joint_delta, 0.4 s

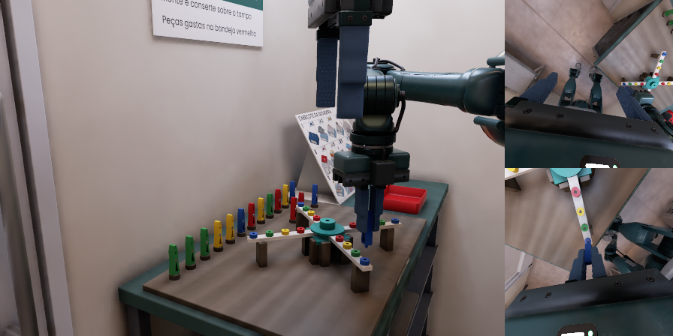R joints 96 57 -96 136 -88 87 154, 312 -190 144, -1 0 -100, -97 -24 1, 11. L joints 141 13 -117 87 -40 85 -121, 416 34 361, 0 0 -100, 0 -100 0, 110. Torso joints 454. Base. Camera 492 433 387, 2 -97 -23, -100 -1 -1

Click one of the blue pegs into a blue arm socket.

R485501497499482493500489 B500500500
